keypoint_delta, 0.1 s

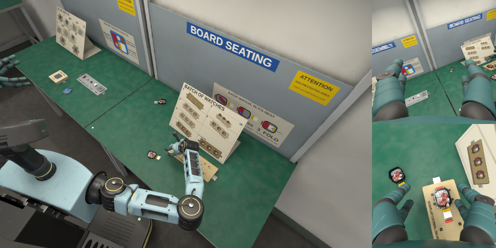R -55 995 574, -34 81 48, 81 0 59, 87, tips 19 -52 131, 19 52 131, -19 51 131, -19 -52 131. L -737 596 731, 80 7 59, 55 28 -78, 112, tips 19 66 131, 19 -66 131, -19 -66 131, -19 66 131. Base. Camera 1891, 0 81 59, 100 0 0

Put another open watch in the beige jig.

R482490485507499528536501497t500500500i500500500m500500500 L500500500
